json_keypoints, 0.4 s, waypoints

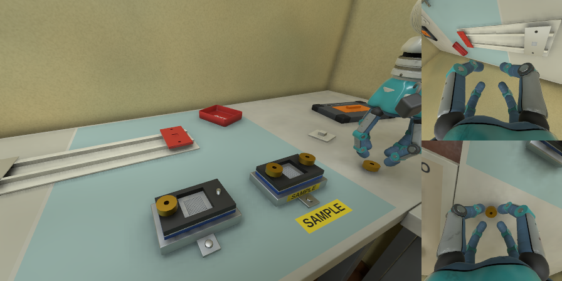R 413 -340 45, 1 0 -100, 100 -7 1, 34, tips 0 -25 123, 23 0 122, 0 23 122, -23 0 122. L 419 307 183, 52 -46 -72, -56 45 -69, 41, tips 0 28 123, 27 0 123, 0 -27 123, -27 0 123. Base. Head -6 29. Camera 167 -10 220, 87 -10 -48, -11 -99 0
{"right": {"points": [411.9, -339.4, 164.6, 385.5, -338.0, 44.4, 439.9, -341.7, 44.8], "thumb": [0.0, -25.2, 123.0], "index": [23.1, 0.0, 122.3], "middle": [0.0, 22.7, 122.0], "ring": [-22.7, 0.0, 122.0]}, "left": {"points": [356.1, 362.6, 268.8, 401.2, 321.2, 161.2, 435.8, 293.6, 203.8], "thumb": [0.0, 27.5, 123.0], "index": [27.5, 0.0, 123.1], "middle": [0.0, -27.2, 123.2], "ring": [-26.8, 0.0, 122.7]}, "base": [0.0, 0.0, 0.000], "head": [-0.109, 0.500]}

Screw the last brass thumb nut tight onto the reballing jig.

{"right": {"points": [413.9, -342.9, 159.0, 386.0, -341.3, 38.8, 444.0, -345.1, 39.3], "thumb": [0.0, -27.0, 123.9], "index": [25.3, 0.0, 123.4], "middle": [0.0, 25.5, 123.5], "ring": [-25.5, 0.0, 123.6]}, "left": {"points": [356.1, 362.3, 268.8, 401.3, 320.9, 161.2, 435.8, 293.4, 203.7], "thumb": [0.0, 26.8, 123.0], "index": [26.9, 0.0, 123.3], "middle": [0.0, -27.5, 123.3], "ring": [-27.1, 0.0, 122.7]}, "base": [-0.2, 0.0, 0.000]}
